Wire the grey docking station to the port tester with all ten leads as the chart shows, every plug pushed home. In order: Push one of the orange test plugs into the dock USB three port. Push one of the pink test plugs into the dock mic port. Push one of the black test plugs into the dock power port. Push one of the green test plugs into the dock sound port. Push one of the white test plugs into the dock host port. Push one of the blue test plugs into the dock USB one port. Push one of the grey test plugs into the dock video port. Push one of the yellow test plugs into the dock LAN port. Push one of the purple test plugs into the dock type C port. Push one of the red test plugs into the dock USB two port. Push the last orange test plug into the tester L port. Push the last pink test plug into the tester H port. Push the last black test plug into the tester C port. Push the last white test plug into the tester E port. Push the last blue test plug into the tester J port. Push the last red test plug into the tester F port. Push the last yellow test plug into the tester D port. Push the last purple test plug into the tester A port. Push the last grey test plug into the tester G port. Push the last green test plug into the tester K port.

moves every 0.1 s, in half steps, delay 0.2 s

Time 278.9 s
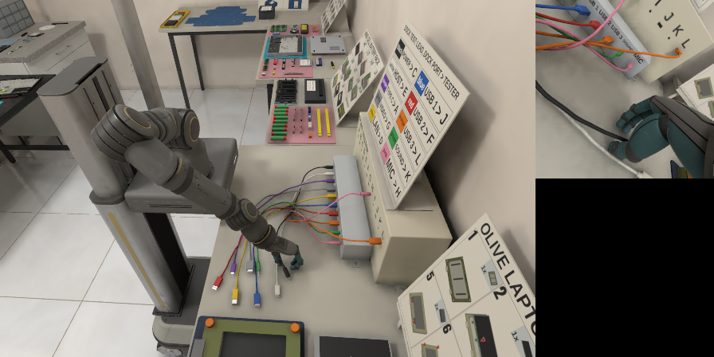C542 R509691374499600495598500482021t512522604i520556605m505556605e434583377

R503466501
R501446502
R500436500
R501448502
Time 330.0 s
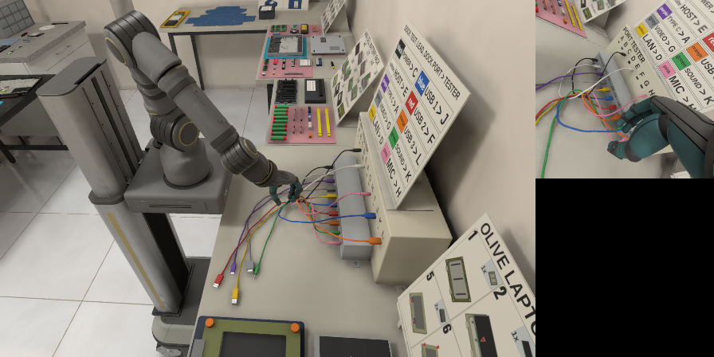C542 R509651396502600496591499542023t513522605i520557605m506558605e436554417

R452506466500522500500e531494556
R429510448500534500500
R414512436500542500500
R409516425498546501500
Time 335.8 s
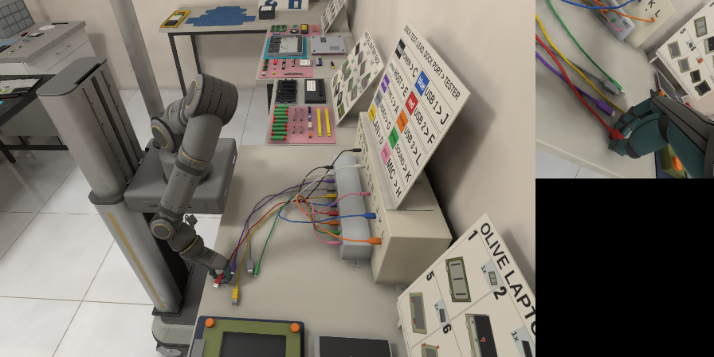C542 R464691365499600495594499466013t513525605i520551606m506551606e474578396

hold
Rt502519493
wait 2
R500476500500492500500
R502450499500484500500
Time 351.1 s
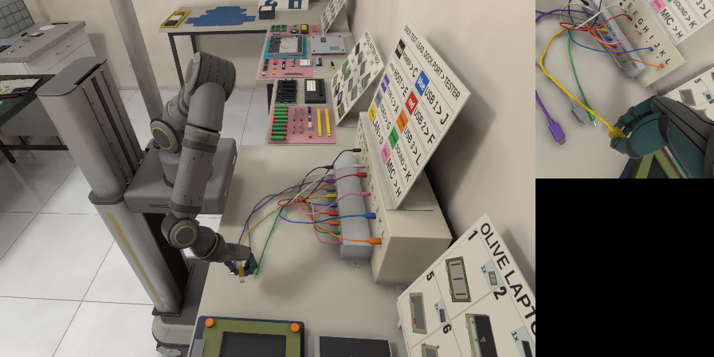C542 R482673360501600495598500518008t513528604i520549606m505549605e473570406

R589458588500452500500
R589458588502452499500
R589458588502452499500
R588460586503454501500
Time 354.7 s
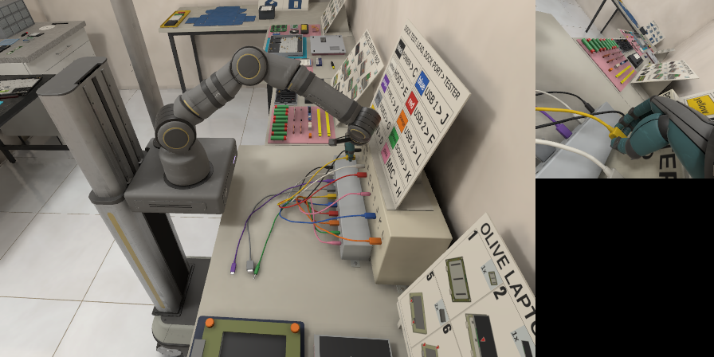C542 R562660449505600499508500600008t512528604i519549606m505549605e492581442

R517502496504492500500
R515500498
R511500498
R507500493501502497500
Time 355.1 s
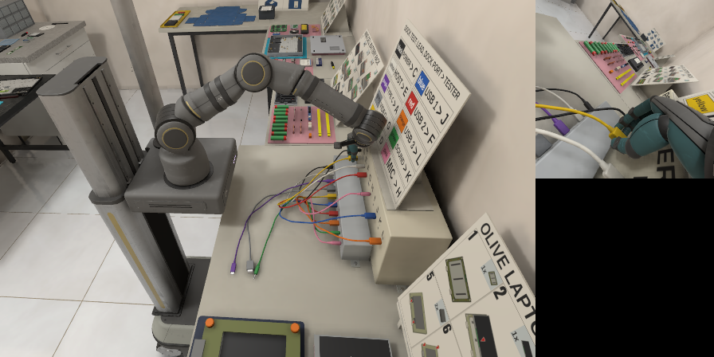C542 R564660449505600503502497600008t512528604i519549606m505549605e494585440

R504500491501506497500
R503500493499508498500
R504500500499510498500
R507500503499512498500
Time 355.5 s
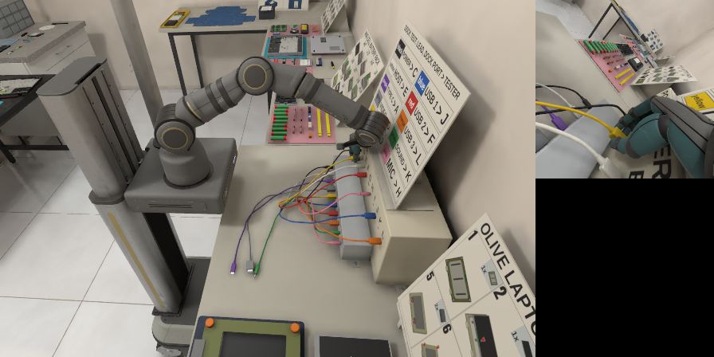C542 R566661448506600503503497600008t512528604i519549606m505550605e495586439

R508500502501512497500
hold
hold
hold
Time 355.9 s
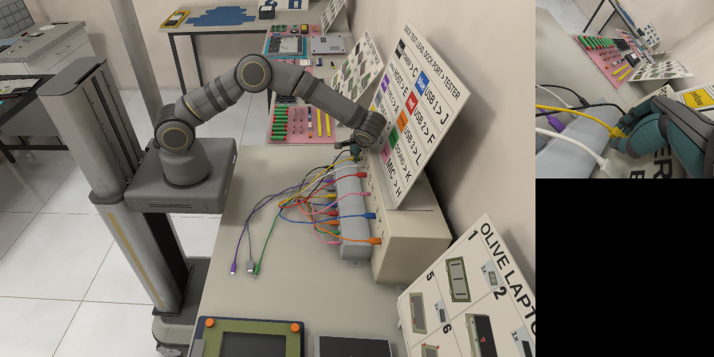C542 R566661449507600502509497600008t512528604i519549606m505550605e494584440

R508498497t503524490i498486494m499489495
R511498498t503527487i498484493m499488494
R514498496m499487494
R512500497499498498500m500487494
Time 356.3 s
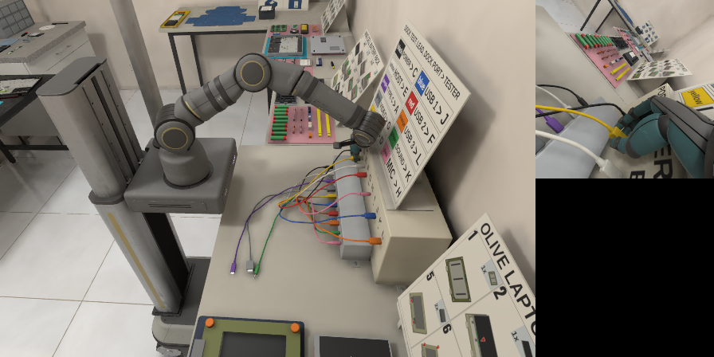C542 R566661449507600502510497599008t513528604i519549606m505550605e494584440

R514500496t503527487
R514500496500496496500
R516500495
R516500495
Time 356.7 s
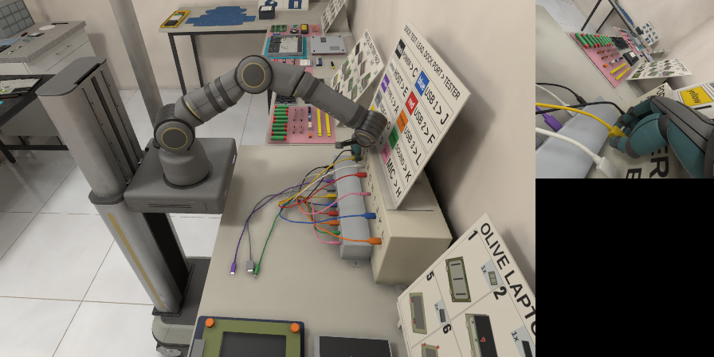C542 R567661449507600502509497600008t514529604i521549606m505550605e495585440

R517502494499498498500
R519502493i495483492
R520502494
R520502494t498526488
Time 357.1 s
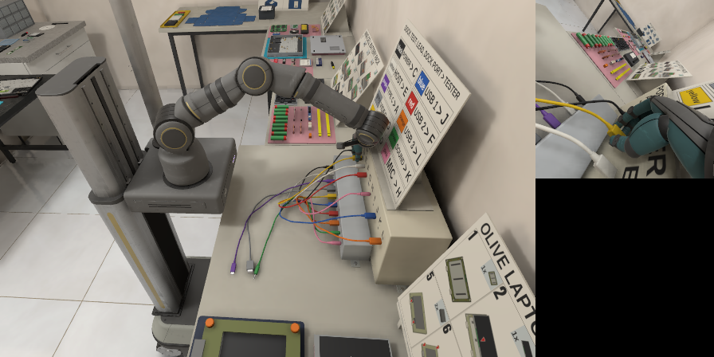C542 R568660449508600503507497600008t516529604i522550606m506550605e496586439

Rt500526488i500483493m498486493
R515502493
hold
hold
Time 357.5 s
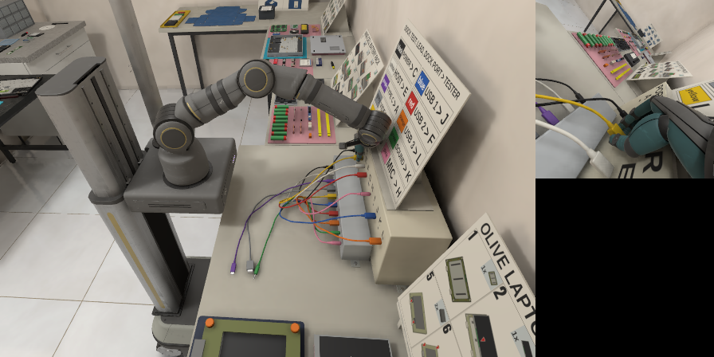C542 R569660449509600503506497600007t517530604i518550606m505550605e496588439

hold
R505500497499510503500e496496509
R497500499499514506500t500521491i497488495m500489494
R496500500499514506500t500507498i499496499m501496499
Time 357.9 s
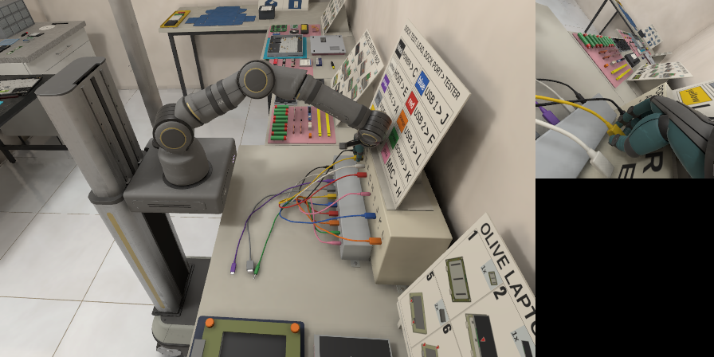C542 R569660449508600503506497600008t517529604i521550606m504550605e497588438

Rt501500500i500501500m500501500
Rt502499500i500502500
R499500498501502502500t502499500i500502500m499502500
Rt501498500i500502500m500502500
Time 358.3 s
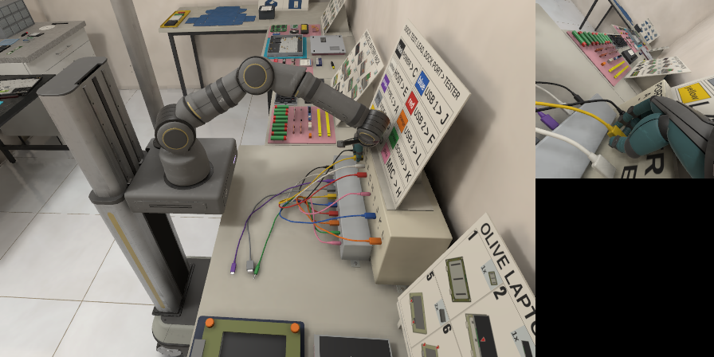C542 R569660449507600502512498599010t515527604i521550606m504550606e495586440

Rt500495500i500506500m500506500
Rt498495500i499505500m501506500
Rt497498500m501506500
Ri499501499m501504499
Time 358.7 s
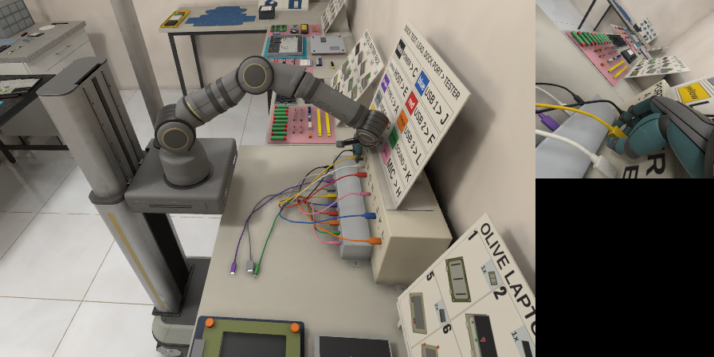C542 R568660449506600502512497599016t516525605i521554606m504553606e495586440

R499496498t498501500i499499499m501502499
R491478501500502500500t499501500m501501500
R479456501500506500500i500499500
R463446502500518500500m500498501
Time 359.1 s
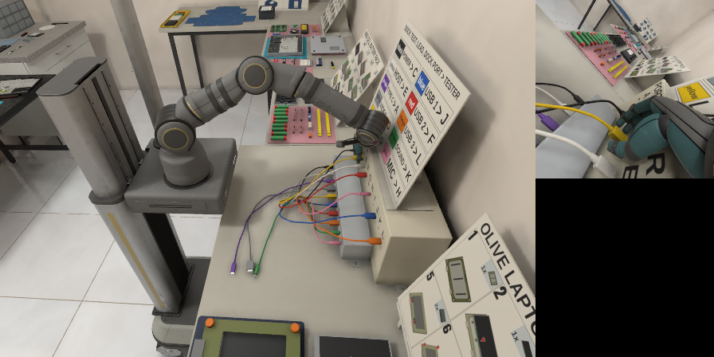C542 R568660449506600502512497599022t513523605i520556605m505557604e495586440

R448450500500530500500m500497500
R431464489499540503500
R421474472499544503500
R412488447499542503500e421428496
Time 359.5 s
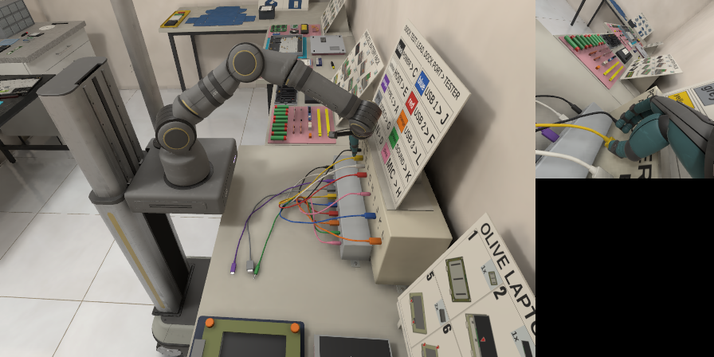C542 R563653449507600501521497598020t513523605i520556605m506557605e488577442

R406500427499540503500e424440485
R401508416499538503500e427448475
R401510412499538503500e427456468
R401508409498538501500e426460466
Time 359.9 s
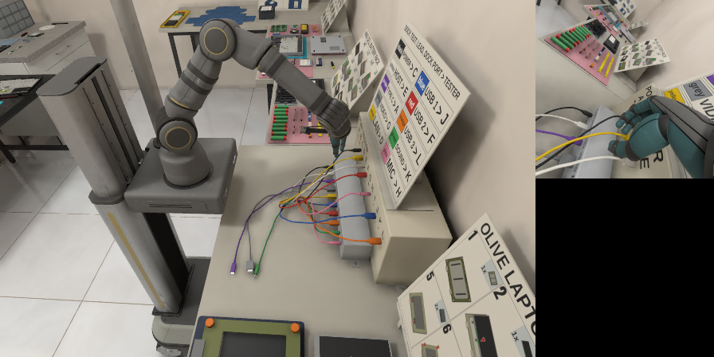C542 R549650442506600499545498589020t513523605i520555605m506555605e475563442

R401508409499538503500
R401510409499538503500
R401510409499540503500
R401510409498540501500
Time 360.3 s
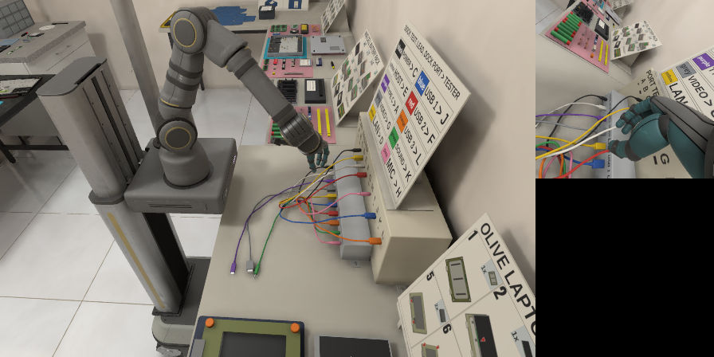C542 R532652426506600498565498576020t513523605i520555605m506555605e462556436

R402508411498538501500
R402508411499538503500
R404510409499538503500
R412514407499542503500
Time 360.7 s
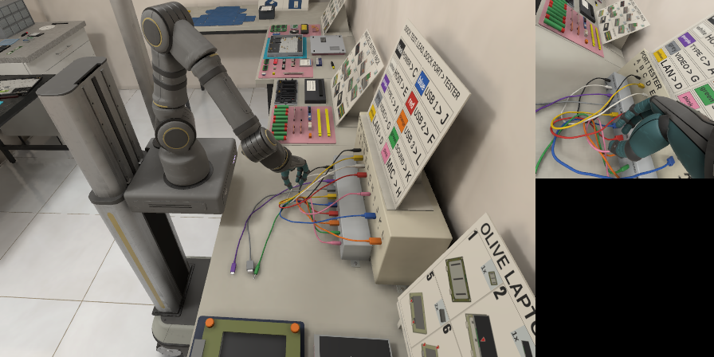C542 R515653411505600497581498559020t513523605i520555605m506555605e449553430

R422518405499542503500
R430524405499542503500
R433532410499540503500
R427548419498538501500
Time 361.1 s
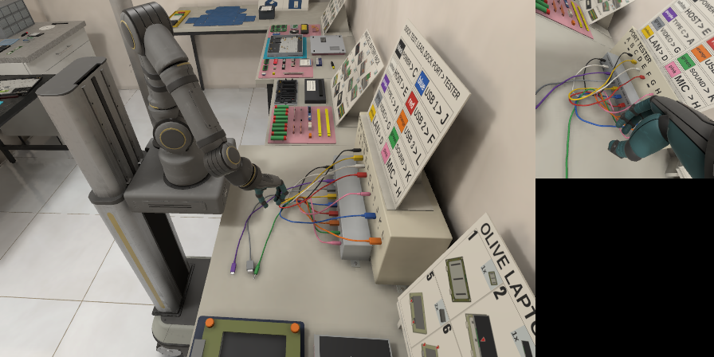C542 R499655396503600496593499538020t513523605i520555605m506555605e441552427

R422562426498534501500
R421580436498534501500
R425590446499534503500
R437588462499532503500
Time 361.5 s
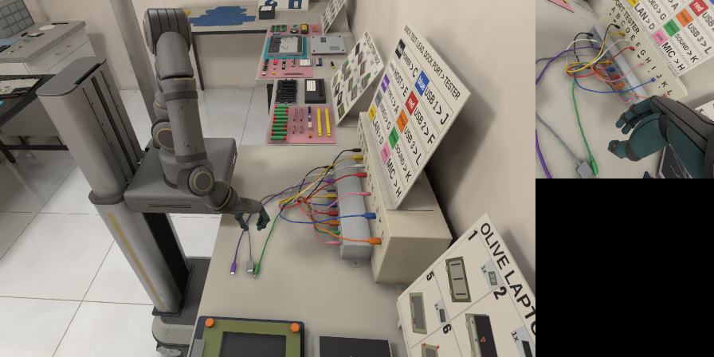C542 R486663381502600496599499516020t513523605i520555605m506555605e454554424

R451574475498528501500
R471546488498518501500
hold
hold
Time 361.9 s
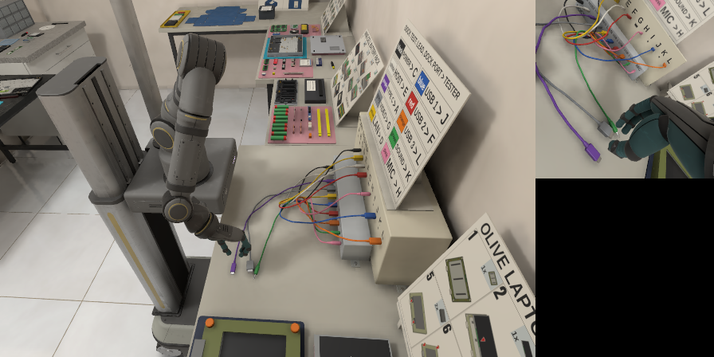C542 R474677374500600496600500497020t513523605i520555605m506555605e470565410

hold
hold
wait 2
R503500501
hold
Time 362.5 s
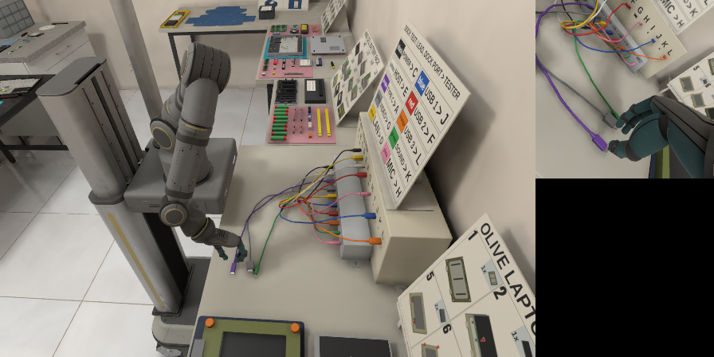C542 R473680373499600495600500493020t513523605i520555605m506555605e471567408

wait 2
R499524503500502500500e519522485
R499546506e532542468
R499562506e537556457
R499560503
R498542501
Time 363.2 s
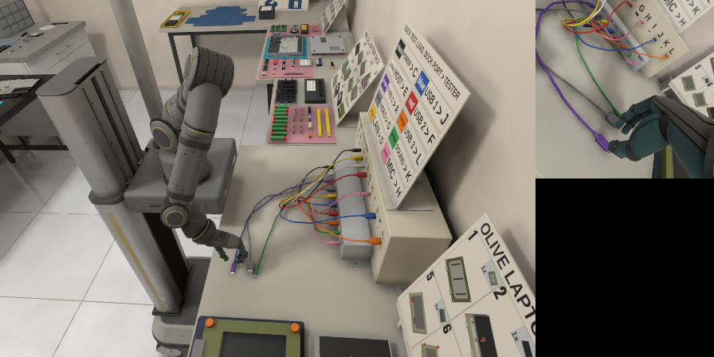C542 R473683374499600495600500492020t513523605i520555605m506555605e474570406

hold
hold
Rt500502500i500498500m500498500
Rt500505500i500496500m500496500
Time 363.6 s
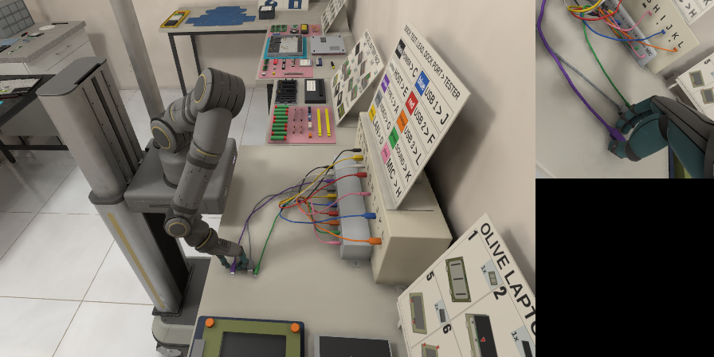C542 R472691374500600495600500492019t513523604i520555605m506555605e478577400

Rm500496500
Rt500506500i500495500m500495500
Rt500506499i500495500m500495500
Rt500507499i500495500m500495500
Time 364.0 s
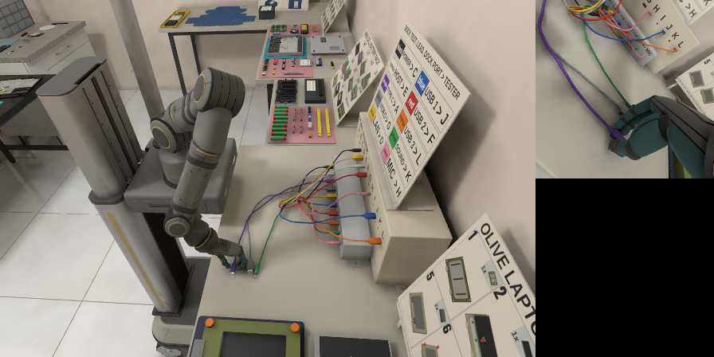C542 R472691374499600495600500492014t513525605i520552605m506552605e478577400

Rt500502499i500495500m500497500
Rt500507498i499498499m499498499
Rt501516495i498495498m499495497
Rt502524491i498492496m499492495
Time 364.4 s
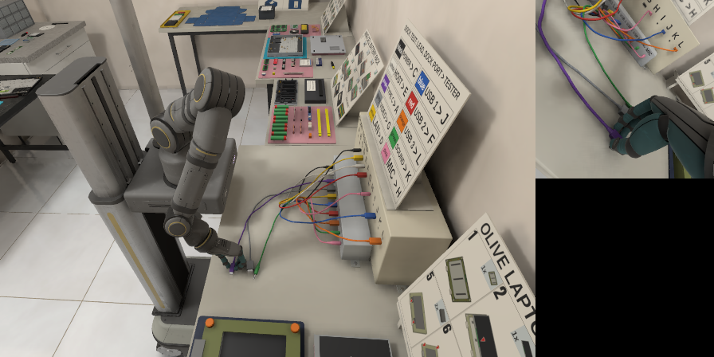C542 R472691374499600495600500492010t513526605i521548606m506548606e478577400

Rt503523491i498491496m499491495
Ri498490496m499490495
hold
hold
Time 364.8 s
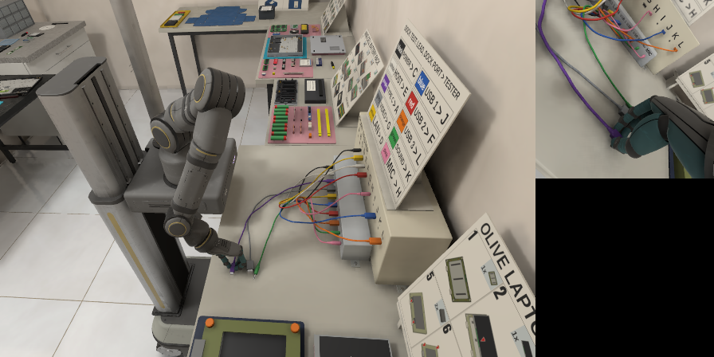C542 R472691374500600495600500492007t512528604i520548605m505548605e478577400

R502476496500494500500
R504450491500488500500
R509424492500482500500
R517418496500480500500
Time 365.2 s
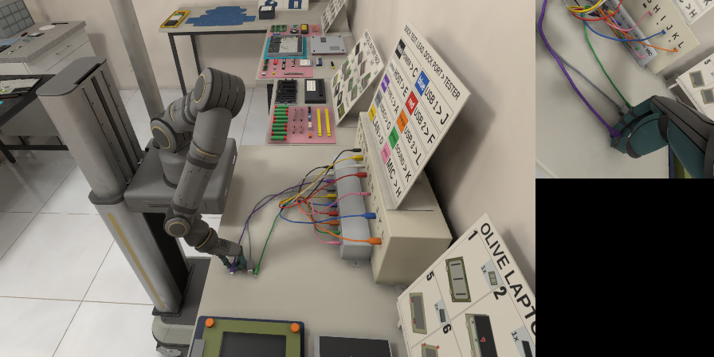C542 R472691374500600495600500493007t512529604i519549605m504548605e477577401

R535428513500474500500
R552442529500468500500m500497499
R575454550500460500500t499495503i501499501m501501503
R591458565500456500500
